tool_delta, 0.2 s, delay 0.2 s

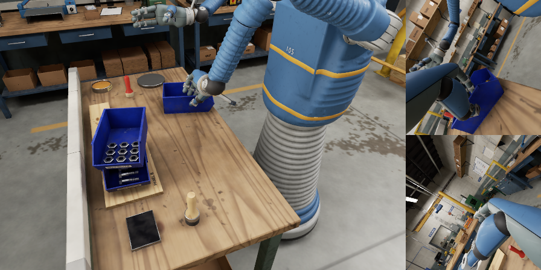R -259 365 1394, -44 -4 -90, -90 0 44, 154, tips 26 -17 196, 37 167 198, 7 168 200, -22 169 194. L -48 689 1165, -47 82 33, -8 33 -94, 30, tips 27 -47 198, 37 -104 200, 7 -102 200, -22 -105 193. Camera 775, 0 62 78, 100 0 0

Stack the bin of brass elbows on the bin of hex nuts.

R501500499500500500500t500500500i500500500m500500500r500500500 L513508522500500500487t500494500i500506500m500509500r500507500
